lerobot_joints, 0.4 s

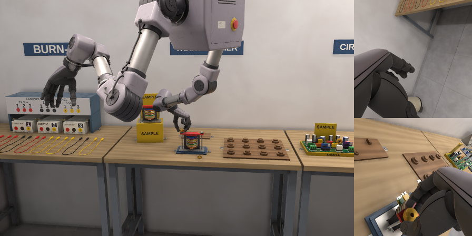R joints 13 -1 57 -31 -92 127, 397 -366 121, -1 0 -100, -53 -85 0, 22, tips 15 27 125, 22 65 125, 5 63 125, -12 43 56, -28 41 51. L joints -10 34 139 14 -101 15, 361 395 415, -16 28 -95, -99 -2 16, 96, tips 15 12 123, 26 -105 124, 5 -106 125, -16 -106 122, -40 -102 103. Torso joints 781. Base. Camera -731 1126 686, 59 -76 -26, -79 -61 -2
{"right_j1.pos": 13.4, "right_j2.pos": -0.7, "right_j3.pos": 56.9, "right_j4.pos": -31.2, "right_j5.pos": -92.4, "right_j6.pos": 127.2, "right_grip.pos": 23, "right_thumb_x.pos": 15.4, "right_thumb_y.pos": 26.9, "right_thumb_z.pos": 124.6, "right_index_x.pos": 22.0, "right_index_y.pos": 64.5, "right_index_z.pos": 125.2, "right_middle_x.pos": 5.0, "right_middle_y.pos": 63.4, "right_middle_z.pos": 125.2, "right_ring_x.pos": -11.8, "right_ring_y.pos": 42.6, "right_ring_z.pos": 55.7, "right_little_x.pos": -27.8, "right_little_y.pos": 40.5, "right_little_z.pos": 50.9, "left_j1.pos": -9.7, "left_j2.pos": 34.5, "left_j3.pos": 139.0, "left_j4.pos": 14.0, "left_j5.pos": -100.5, "left_j6.pos": 14.7, "left_grip.pos": 100, "left_thumb_x.pos": 15.0, "left_thumb_y.pos": 12.0, "left_thumb_z.pos": 123.1, "left_index_x.pos": 25.9, "left_index_y.pos": -105.4, "left_index_z.pos": 124.4, "left_middle_x.pos": 5.0, "left_middle_y.pos": -106.2, "left_middle_z.pos": 125.3, "left_ring_x.pos": -16.1, "left_ring_y.pos": -106.3, "left_ring_z.pos": 121.7, "left_little_x.pos": -39.7, "left_little_y.pos": -102.0, "left_little_z.pos": 103.2, "t1.pos": 781.4, "forward.pos": 0.0, "left.pos": 0.0, "turn_left.pos": 0.0}

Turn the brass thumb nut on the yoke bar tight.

{"right_j1.pos": -2.9, "right_j2.pos": -0.1, "right_j3.pos": 75.2, "right_j4.pos": -39.4, "right_j5.pos": -64.6, "right_j6.pos": 85.8, "right_grip.pos": 30, "right_thumb_x.pos": 15.3, "right_thumb_y.pos": 24.9, "right_thumb_z.pos": 124.6, "right_index_x.pos": 22.0, "right_index_y.pos": 67.7, "right_index_z.pos": 125.1, "right_middle_x.pos": 5.0, "right_middle_y.pos": 68.1, "right_middle_z.pos": 125.2, "right_ring_x.pos": -11.6, "right_ring_y.pos": 39.7, "right_ring_z.pos": 64.0, "right_little_x.pos": -27.5, "right_little_y.pos": 37.3, "right_little_z.pos": 58.2, "left_j1.pos": -9.6, "left_j2.pos": 34.4, "left_j3.pos": 139.0, "left_j4.pos": 13.9, "left_j5.pos": -100.5, "left_j6.pos": 14.6, "left_grip.pos": 100, "left_thumb_x.pos": 15.0, "left_thumb_y.pos": 12.0, "left_thumb_z.pos": 123.1, "left_index_x.pos": 25.9, "left_index_y.pos": -105.4, "left_index_z.pos": 124.4, "left_middle_x.pos": 5.0, "left_middle_y.pos": -106.2, "left_middle_z.pos": 125.3, "left_ring_x.pos": -16.1, "left_ring_y.pos": -106.3, "left_ring_z.pos": 121.7, "left_little_x.pos": -39.7, "left_little_y.pos": -102.0, "left_little_z.pos": 103.2, "t1.pos": 781.5, "forward.pos": 0.1, "left.pos": -0.2, "turn_left.pos": 0.0}
